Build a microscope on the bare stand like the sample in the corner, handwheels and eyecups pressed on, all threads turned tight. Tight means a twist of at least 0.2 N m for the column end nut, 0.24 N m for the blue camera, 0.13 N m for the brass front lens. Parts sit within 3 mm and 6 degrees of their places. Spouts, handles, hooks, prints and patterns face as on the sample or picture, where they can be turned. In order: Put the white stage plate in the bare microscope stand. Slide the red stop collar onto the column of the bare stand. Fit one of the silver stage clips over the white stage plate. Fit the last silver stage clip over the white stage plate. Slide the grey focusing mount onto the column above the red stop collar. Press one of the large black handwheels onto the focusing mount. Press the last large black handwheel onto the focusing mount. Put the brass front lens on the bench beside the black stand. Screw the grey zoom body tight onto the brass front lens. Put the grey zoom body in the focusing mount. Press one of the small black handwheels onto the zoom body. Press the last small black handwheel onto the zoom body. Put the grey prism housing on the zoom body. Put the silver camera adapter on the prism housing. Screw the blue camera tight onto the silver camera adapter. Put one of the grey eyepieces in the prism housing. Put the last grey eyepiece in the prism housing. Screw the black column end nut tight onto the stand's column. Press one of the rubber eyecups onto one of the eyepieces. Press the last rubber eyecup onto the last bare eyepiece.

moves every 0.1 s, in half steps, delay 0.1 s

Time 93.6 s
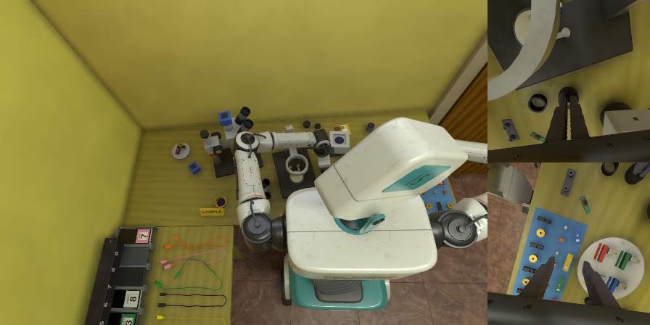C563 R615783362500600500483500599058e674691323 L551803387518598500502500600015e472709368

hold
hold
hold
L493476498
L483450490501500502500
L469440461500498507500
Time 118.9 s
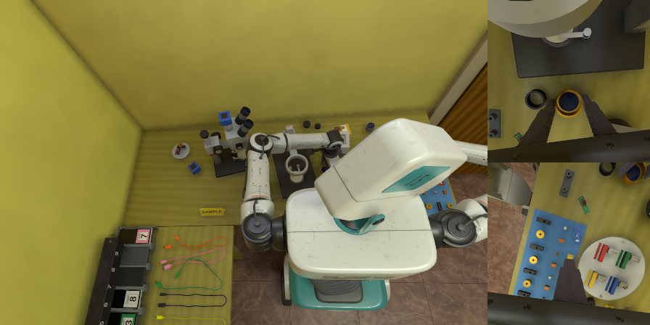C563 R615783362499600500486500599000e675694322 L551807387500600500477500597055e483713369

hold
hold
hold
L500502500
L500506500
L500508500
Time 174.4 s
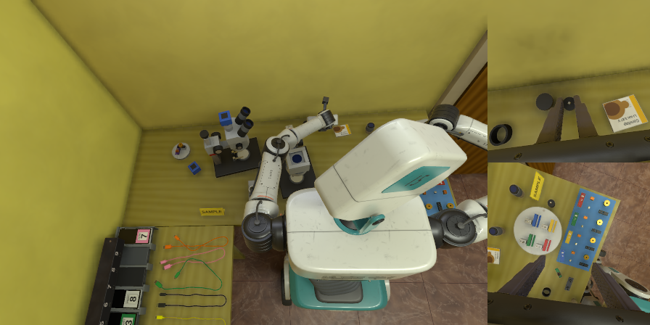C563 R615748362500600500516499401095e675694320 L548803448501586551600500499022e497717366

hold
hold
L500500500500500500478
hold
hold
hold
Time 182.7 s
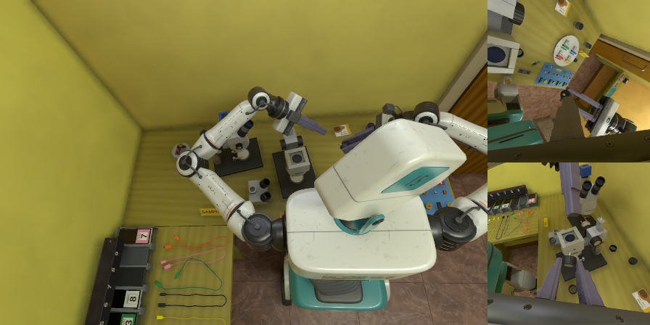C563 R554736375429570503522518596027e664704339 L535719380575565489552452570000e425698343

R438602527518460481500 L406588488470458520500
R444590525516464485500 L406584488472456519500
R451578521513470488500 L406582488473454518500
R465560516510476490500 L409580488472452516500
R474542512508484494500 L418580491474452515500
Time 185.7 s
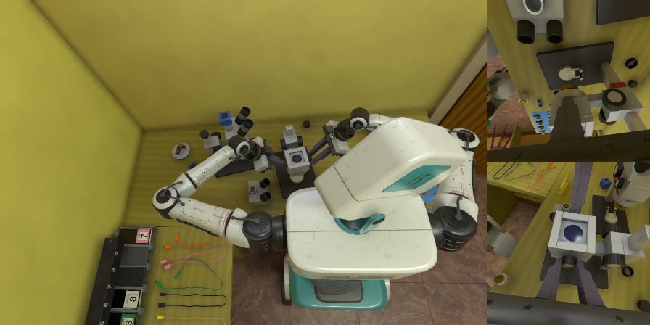C563 R530765381444582491484500599028e637713358 L504765377556582509484501599000e411704320

hold
hold
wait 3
R494498499e498492504 L506500501
R489498498 L510500503e504494512
R483498498 L512500503e505494514
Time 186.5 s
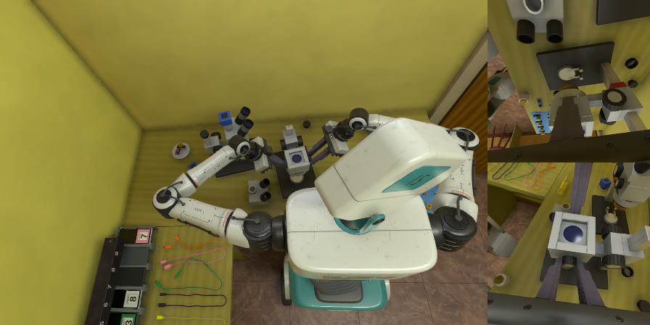C563 R530765381444582491484500599028e637712359 L504765377556583509484501599000e411703320

R480498497 L518500504
R479498496
hold
hold
R474496495 L520500503
R470496493499498508500 L524500505
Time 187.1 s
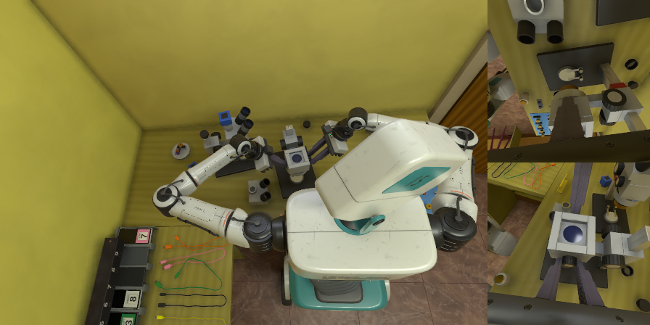C563 R530765381445583491484500599028e636712359 L504765377554583508483501599000e411703321

R467496492498498511500 L526500505
R467496492 L528500504
R466496491
hold
hold
R482496496499500506500 L515500504500500497500
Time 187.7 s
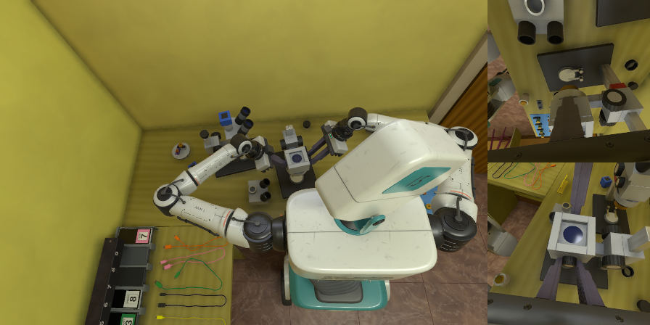C563 R530765381445583491484501599028e636712359 L504765377553584508483501599000e412703322

R497498500498500501500 L503500500499500498500
R504498502 L497500500
R508498501 L494500499
L497500500
R504498502
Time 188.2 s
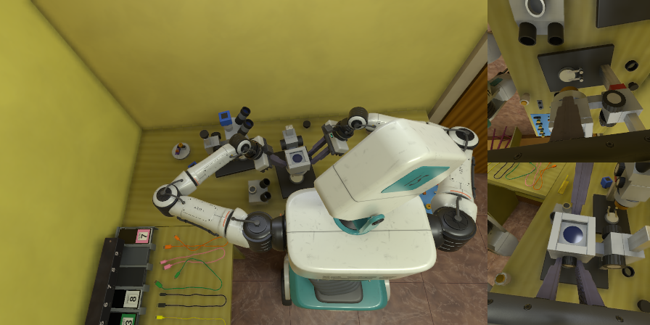C563 R530765381445583490484501599028e637712359 L503765377554584508484502599000e411703321

hold
L500500500501500502500
hold
L500500500
R501500502502500499514
R498500501
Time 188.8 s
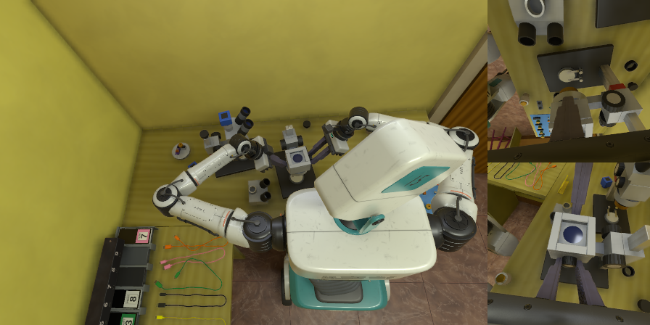C563 R530765381445583490483501599028e637712359 L503765377553584508484501599000e411703321

R496500501
hold
hold
R499500498
hold
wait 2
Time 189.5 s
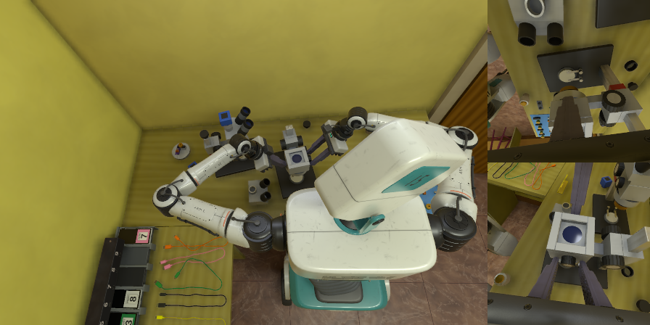C563 R530765382445583490483501599042e636712359 L503765377553584508483501599000e411703321

hold
hold
R500502500
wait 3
R520482503
R542464506500502500500
R574466509498506497500
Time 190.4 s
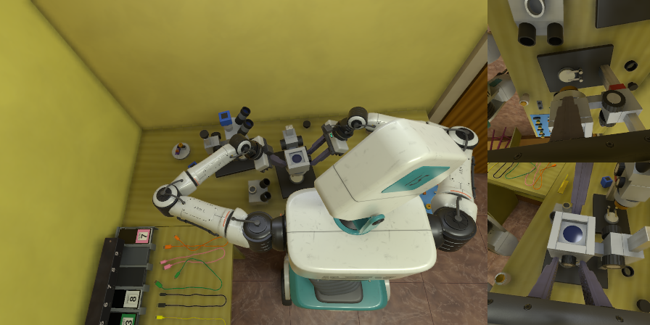C563 R533762382445583490484501599042e640710358 L503765377554584508484501599000e411703321

R598480512494510489480
R616502511492514483500
R622518509493516480500
R624528510493518480500
R624530510493520480500e551484455
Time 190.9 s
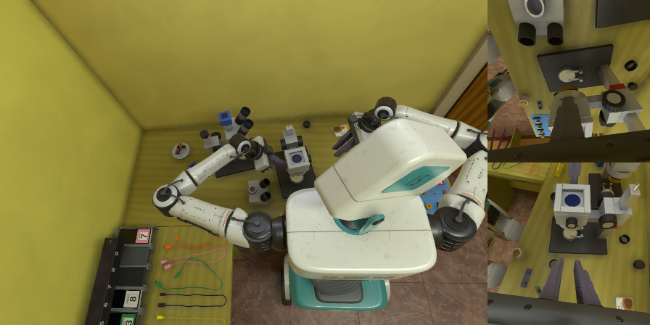C563 R562761385454589492496507600022e656706347 L503765377554584508484501599000e411703321

R624532510493520478500
R624532510496520478500
R623536508496520478500
R623536508496522478500
R623534511497522480500
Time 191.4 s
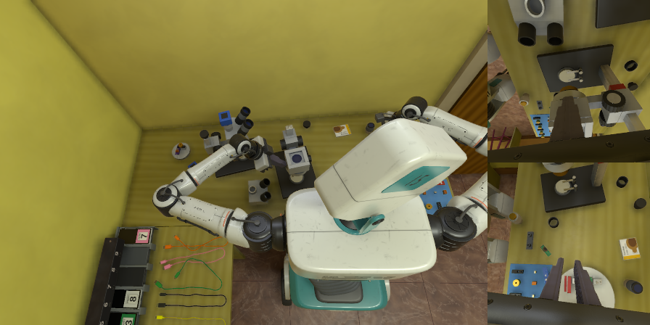C563 R596770387471596495518510598022e667704334 L503765377554584508483501599000e411703321

R624534510497522480500
R623536508499522478500
R620540508500522480500
R619540509500520480500e514496475
R614540510501520482500e510498480
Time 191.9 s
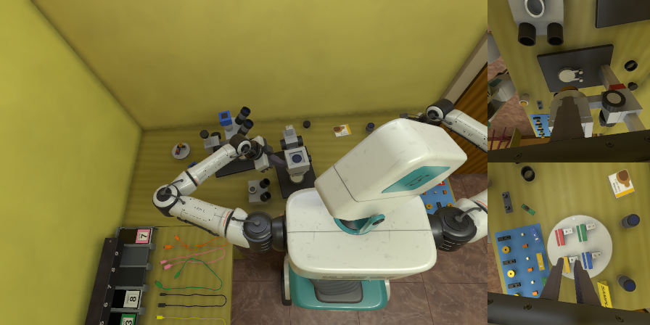C563 R630781390488599498540506592022e673704325 L503765377553584508483501599000e411703321

R596542508502518483500e506504485
R574548505502514486500e502508493
R545548504501508492500
R518542501
R504524502
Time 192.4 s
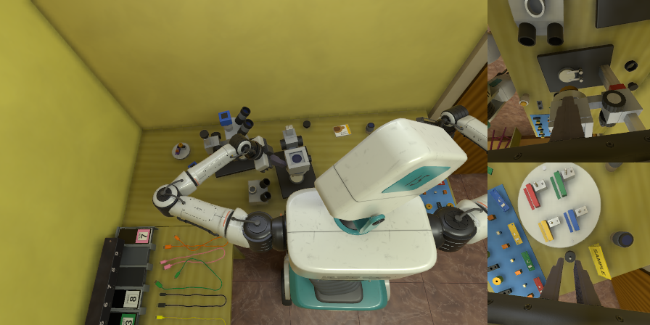C563 R650793391500600500551501586022e674706323 L503765377553584508483501599000e411703321

R500508500
hold
hold
R498514501
R497530502502502499500
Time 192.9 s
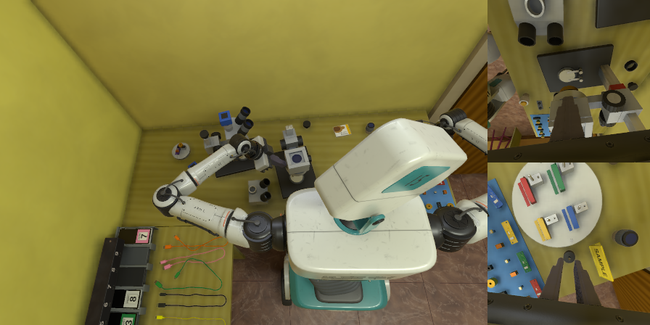C563 R650796391500600500551500586022e673707323 L503765377553584508484501599000e411703321

R498538501
R500534500
R500526500
R500520500
R500512500
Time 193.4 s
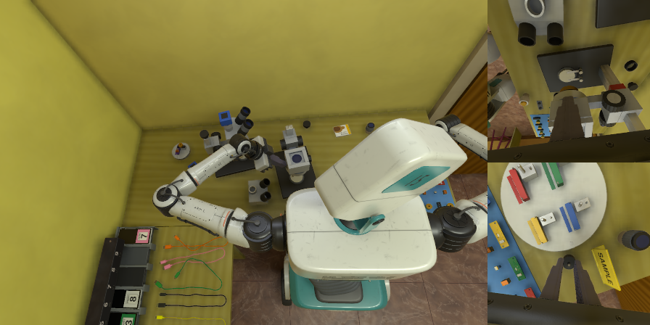C563 R650804391500600500552500585022e672710325 L503765377553584508484501599000e411703321

hold
hold
R500498500500500500478
hold
hold
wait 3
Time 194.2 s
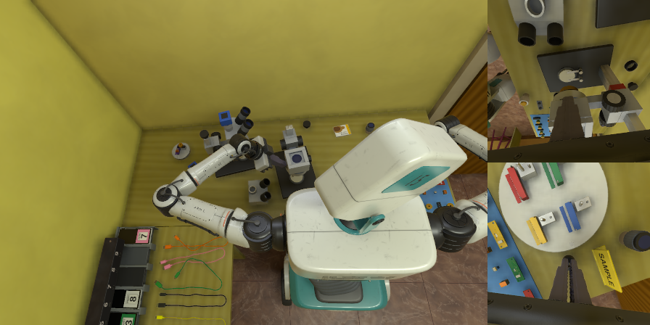C563 R650805392500600500552500586004e672710325 L503765377553584508484501599000e411703321

hold
R500496500
R500490500
R500480500
R498470501
R500466500
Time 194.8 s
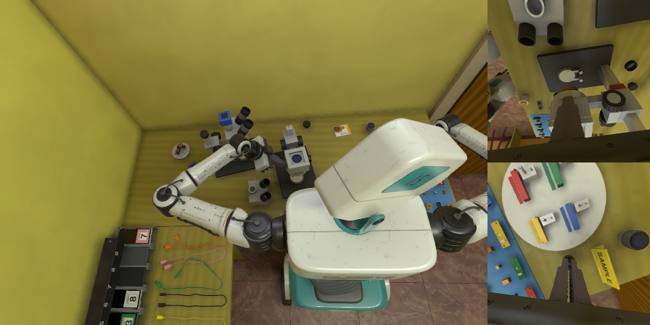C563 R650801392500600501552499586004e673709324 L503765377553584508484501599000e411703321

R500468500
R500480500
hold
hold
R481478494500494507500 L482480496500500497500
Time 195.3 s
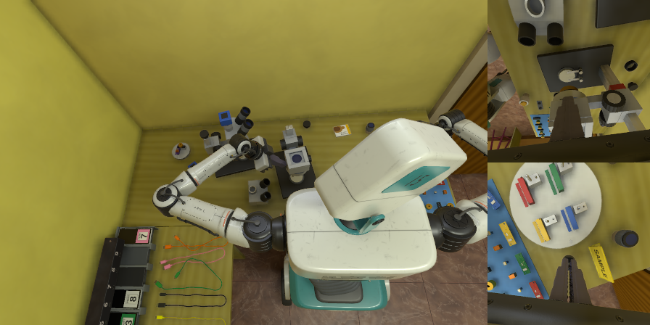C563 R650796392500600500552500585004e673707323 L503765377553584508484501599000e411703321

R457452489500490513500 L470456490500502493500
R429434485502486519500 L495424486500506483500
R410428482502482526500 L534400489500510470540
R396426480503480530500 L574396492502512459540
R389422478503480530500e504484495 L597402493503514453540
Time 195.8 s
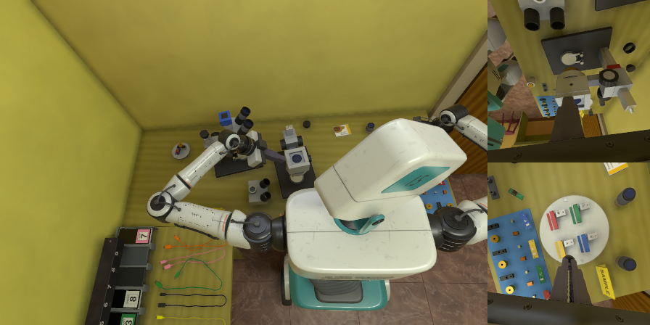C563 R630779388481598501538506592004e675704319 L508744374571571505490503599011e409700316

R386422478504480529500e503480498 L601402492503514453539
R387422479507480530500e502488499 L596400491504512455500
R389420478508480531500e500492503 L584410492506508461500
R390418480508480531500 L571426492503506468500
R390418480508480531500 L558456494502504479500
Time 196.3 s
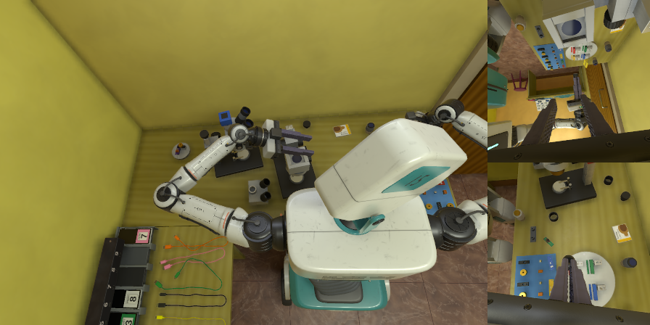C563 R599757381455589502518507598004e675700320 L532719372592539498501501600050e413703325

R390416480511482532500 L548484497502502489500e512504526
R392416478513484530500 L529496499501500494500e510500517
R392416478513484530500 Le504502505
R393416480513484530500
R397416479514484529500
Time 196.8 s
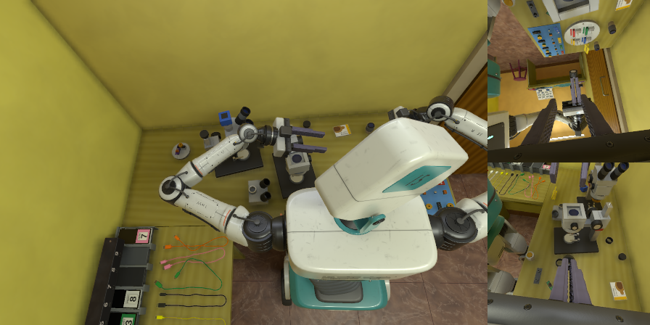C563 R569734376432573502501498600004e672699327 L539717372594534498502500600050e415704329

R408424481513486528500
R421434484514490525500
R438450487510492520500
R456464491507496512500
R476480495503498508500
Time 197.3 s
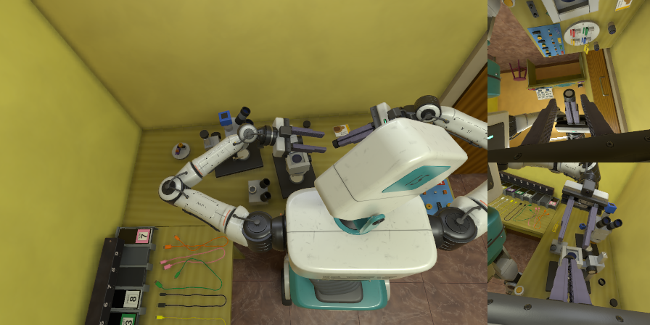C563 R549718371419558502493487599004e667699335 L539717372594534498502500600050e415704329

hold
hold
hold
hold
hold
L509504498
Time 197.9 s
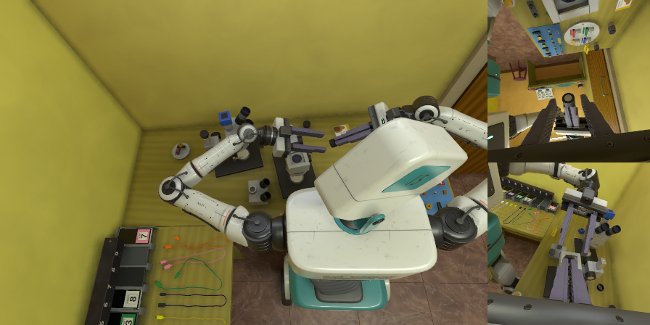C563 R549717371418557502493486599004e667699335 L539717372594534498502500600050e415704329

L518506497
L528510497
L532512499
L527510500
L519506498
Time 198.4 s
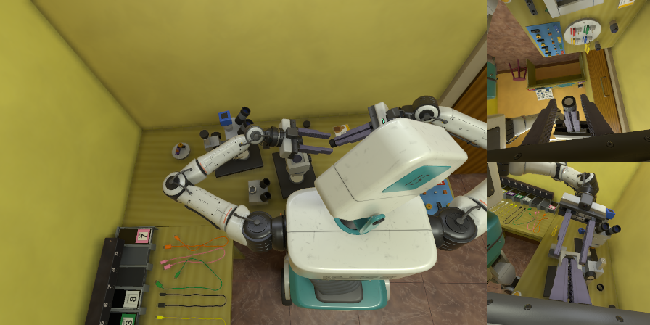C563 R549717371418557502493487599004e667699335 L545720371594534498502501600050e418705334

L510502500
hold
hold
L497500500500500500460
L499500498500500500460
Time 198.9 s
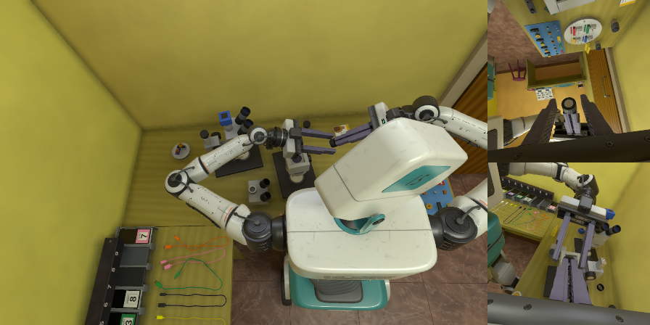C563 R549717371418557502493486599004e667699335 L547720371594534498502500600050e419705335

L500500500500500500460
hold
L500500500500502500465
hold
L500500500500500500500
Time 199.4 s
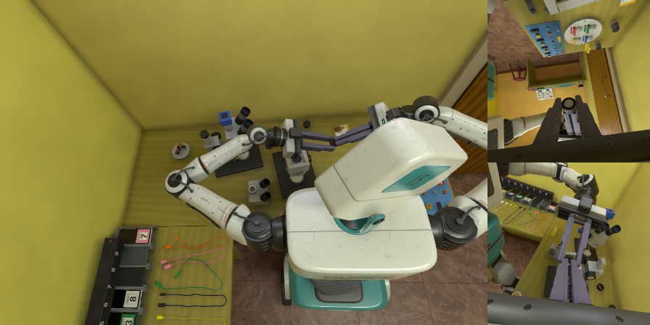C563 R549717371418557502493487599004e667699335 L547720371594534498502500600028e419705335

hold
hold
hold
hold
R500500500500500500516
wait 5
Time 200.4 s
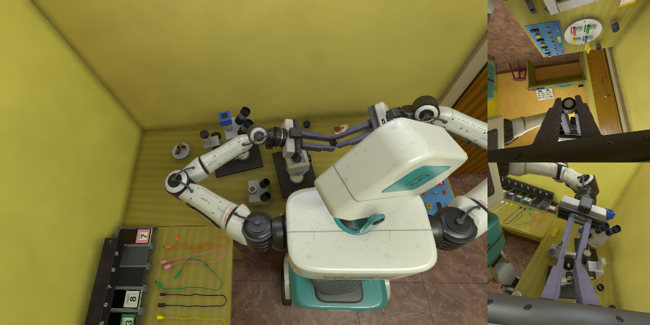C563 R549717371418557502493487599020e667699335 L547720371594535498502500600028e419705335

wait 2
R523490500 L480516500501500502500
R540488503499500496500 L457534502501498504500
R518532511498498487500 L438550504500496513500
R486584521496496481480 L422566506497496522500
R468612527493496478500e458516554 L408574511496494528500
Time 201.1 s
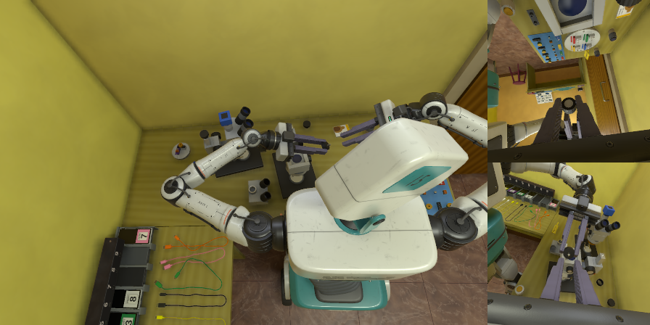C563 R553721373422562500491488599020e666700336 L536729372591541500500500600028e414705326

R464618525493498478500e450516557 L400570510497492532500
R462616523496498478500e445516556 L392560506496492535500
R462612523496498478500e441522554 L388550504496492535500
R467600522496498481500e443518547 L392550506499490536500
R473586518497498482500 L405560506499490533500
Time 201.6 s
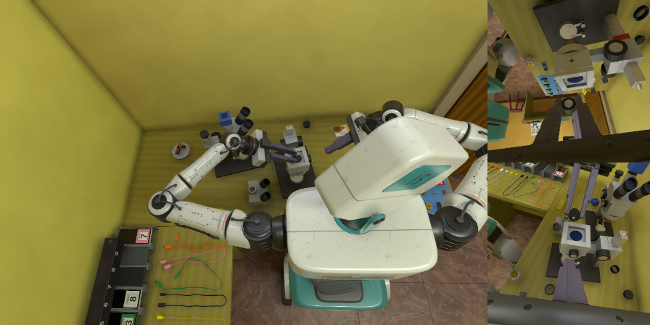C563 R542752379436577493486497599000e651705351 L507746374575566505492502600028e408700312

R480562513498498487500 L440568507499492528500
R484544509498500491500 L476574508500494523500
R492526506 L500564507500496517500
L508546507501496512500
L506522505502498506500
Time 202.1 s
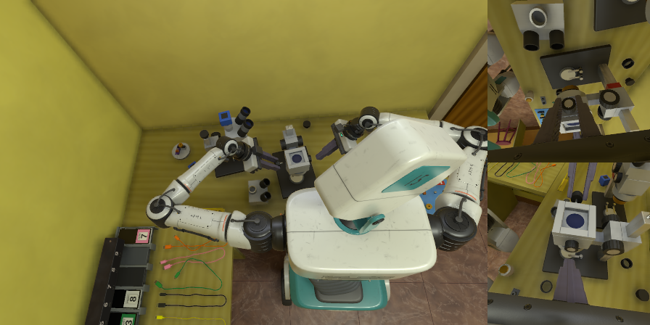C563 R538765382443582491485500599000e644708356 L497763375558581508486500599028e409703314

hold
hold
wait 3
R497500500 L502500499
R492500499 L504500499498500501500e500492507
R489500498 L506500501
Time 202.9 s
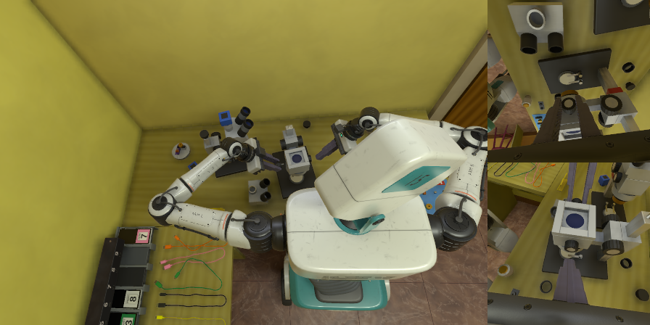C563 R538765382443582492485500599000e644708356 L498765376557582509485500599028e409702315

R489498498 L507500502
R489498498 L507502500
R487500500 L506500501
R489500498 L506500501
R489498498499498498500 L506500501
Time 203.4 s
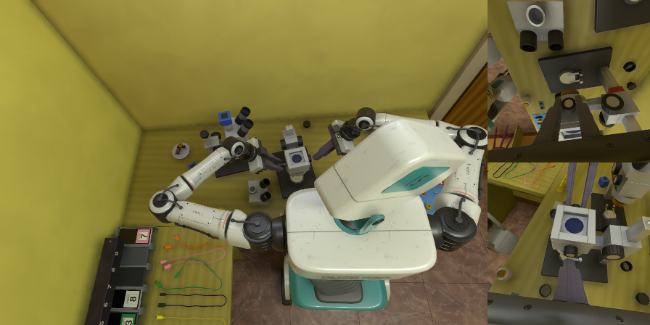C563 R534765382443582492485500599000e642708357 L499765376556582509485500599028e409702317

L507500500
R497500500500500500500 L508500501
L511500502
L511500502
L514500502
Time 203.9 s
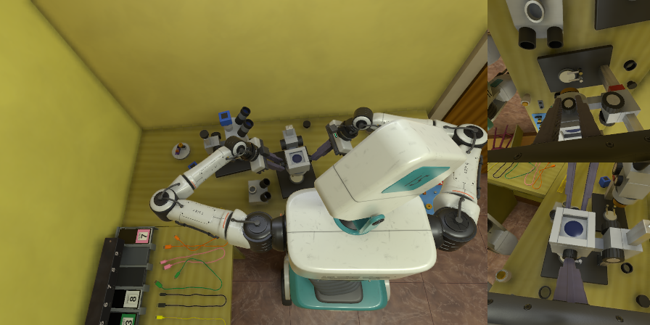C563 R534765382444582491485500599000e641708358 L501765376556582509485500599028e410702318

L517500502
L517500502
R500500500500500500500 L500500500500500500500
R500500500 L500502500
hold
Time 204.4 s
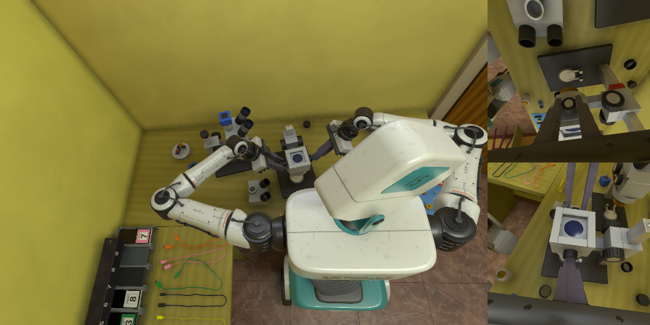C563 R534765382444583491485500599000e641707358 L502765376555583508485500599028e410702319

hold
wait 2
R496500501 L506500501
R490500500500500497500 L510500500
R489500498 L513500500
R489500498 L513500500
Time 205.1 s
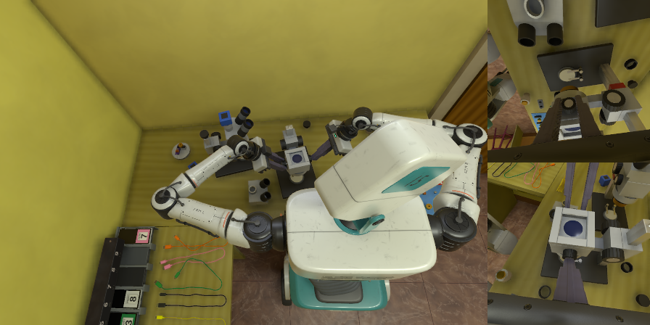C563 R533765382445583491485500599000e639707359 L503765376555583508485500599028e411703320

L511500502
hold
hold
R485498496 L516500501
R482498496 L518500501502502496500
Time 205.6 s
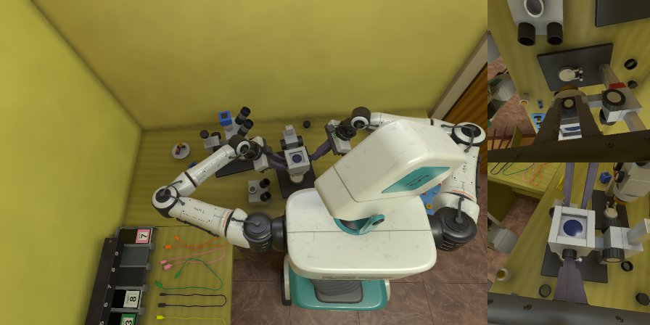C563 R533765382446584492485500599000e639707359 L503765377555583508484500599028e411703321

R479496496 L521500502
R476496495 L523500500501502494500
hold
hold
L521498502
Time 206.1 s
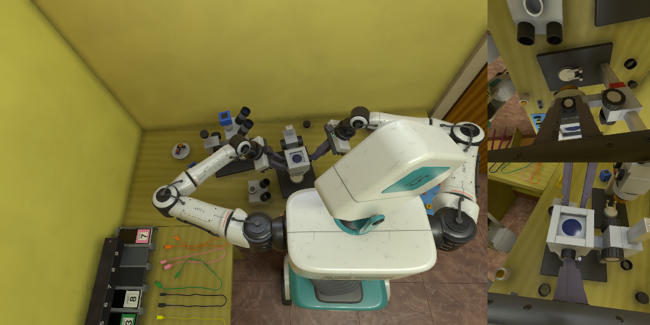C563 R533766383448585492485500599000e638706359 L504765377554583508484500599028e411703321

hold
R476494491 L521498502502502493500
R473494490 L524498502503502490500
R470496490 L528498501
R467496489 L531498502503502490500
R467494489 L532498503
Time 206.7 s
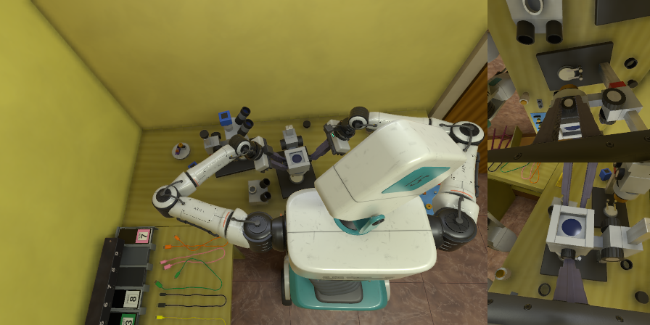C563 R533766383449585492486500599000e637706360 L504765377555583509484500599028e411703321

hold
R466494488
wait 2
R482496496499498506500 L516498501501502494500
R497500500500500500500 L502500499500500500500
R504502502 L496500498
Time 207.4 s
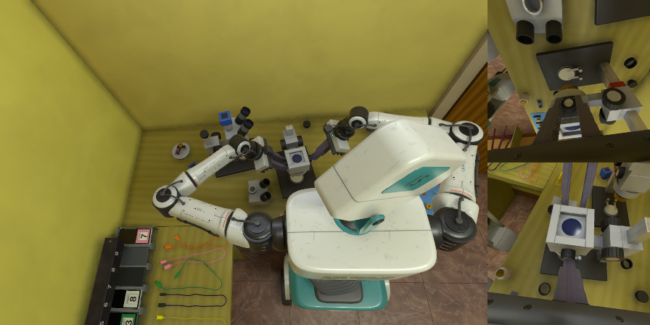C563 R533766383449586492486500599000e637705360 L504765377555583509484500599028e411703321

R506502501500500500500 L492500499
R504500502 L492500499
hold
hold
hold
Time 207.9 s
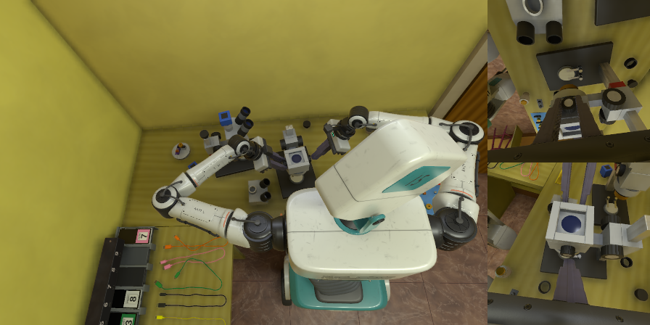C563 R534766383450586492486500599000e637705360 L503765377556583509485500599028e411703320

L499500498498500501514
L503500500
hold
L500500500500500500500
hold
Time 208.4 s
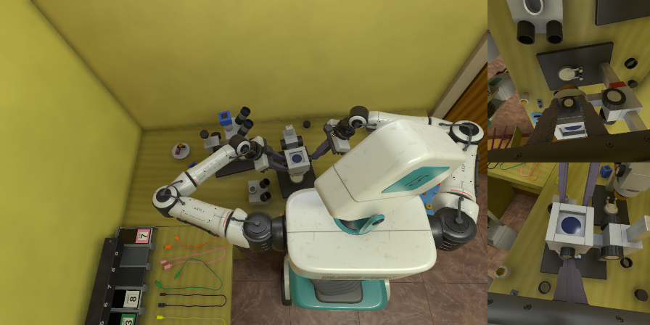C563 R534766383450586492486500599000e637706360 L504765377555583509484500599042e411703321

hold
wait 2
R522494493502498499500 L480482497
R542490479502496496500 L458470491501500504500
R540506443506488488500 L438496477500504523500
R529530409507482480540 L423534463498508541540
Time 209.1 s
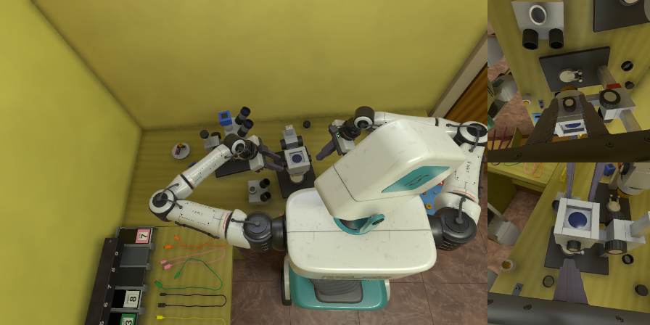C563 R540766377454588493481498598000e642704357 L496762374549587508485499599042e409701316

R522544392508478477540 L415558456495510551540
R521546384509476476540e481488512 L418566457493512555540
R521548384506474475540 L429564461493510550540e508502527
R520548390505476476540 L439556468494508542540e508502524
R517546402504478479519 L459548478496506528540e506508518
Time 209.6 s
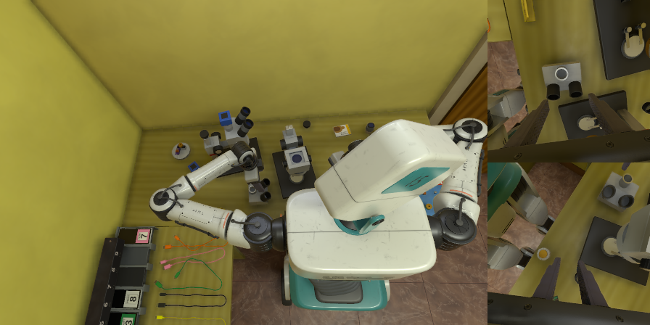C563 R546778347476597492460498592053e636702361 L475778364507600501495499600082e410702319

R514544422502482483500 L480544487498504514540e508514514
R509544451500490490500 L492524496499502506540
R503540478499496496500 L498508501500500503522
R501526492499498498500
L502500499
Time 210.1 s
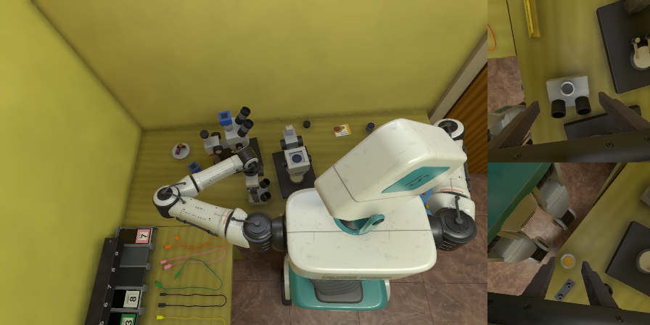C563 R548789335486599492451500587053e628707363 L472784362499600500497500600125e411703321

hold
hold
hold
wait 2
L498520501
L498542501502502499500
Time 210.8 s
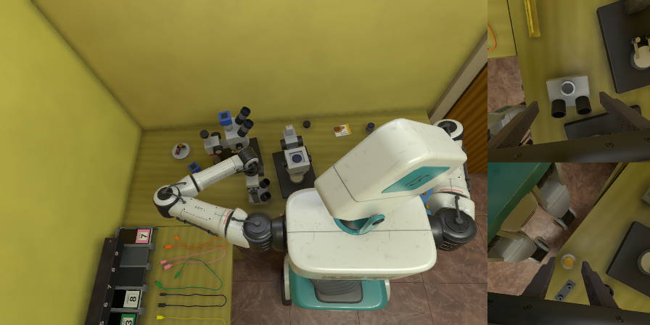C563 R548789335486599492451500587053e628707363 L472786362499600500497500600126e411704321

L500558500
L501564502
L501560502
L500552500
L500540497
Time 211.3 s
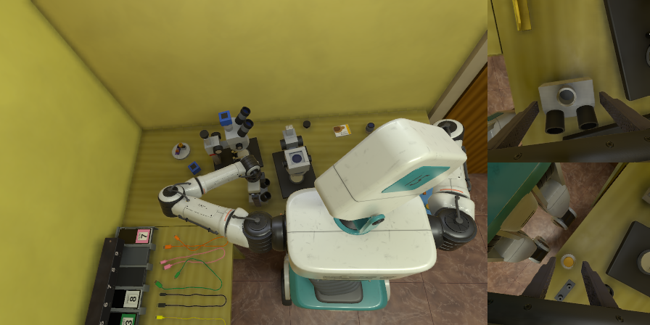C563 R548789335486599492451500587053e628707363 L472802362500600500498500600126e413709323

L500528500
L500514500
hold
hold
L500500500499500498460
L500500500499500498460
